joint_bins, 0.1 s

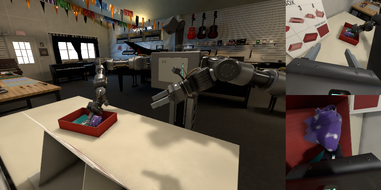R joints 93 54 -124 109 -16 -30 -161, 614 -308 842, 68 23 -70, 66 22 72, 10. L joints 78 54 -67 126 -43 -10 -83, 536 129 1056, 47 -75 -47, -85 -53 0, 79. Torso joints 684. Base. Camera 980 424 1254, -74 -60 -30, -62 78 -2

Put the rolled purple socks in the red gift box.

127 128 128 128 129 128 127 19 128 128 128 128 128 128 128 183 128 128 128 128
